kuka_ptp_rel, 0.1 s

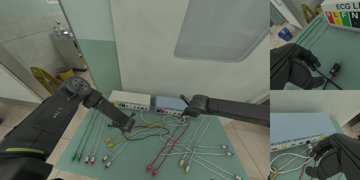R joints 95 71 -120 124 -128 73 -52, 433 -311 172, 1 30 -95, 48 -84 -26, 19, tips 12 23 104, 19 55 105, 5 55 105, -9 34 55, -18 33 50. L joints 87 9 -138 106 -124 81 0, 421 110 54, 14 -7 -99, -44 -90 0, 19, tips 12 -23 104, 20 -55 105, 5 -55 105, -9 -33 56, -18 -33 50. Torso joints 801. Base. Camera 135 -1 694, 70 0 -71, 1 -100 0

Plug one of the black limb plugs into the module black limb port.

R: PTP_REL {A1 0.09, A2 0.04, A3 0.04, A4 0.07, A5 0.09, A6 0.10, A7 -0.05}
R: GRIP(19.8)
L: PTP_REL {A1 0.10, A2 -1.15, A3 0.12, A4 -2.37, A5 3.52, A6 -0.23, A7 1.35}
L: GRIP(19.2)
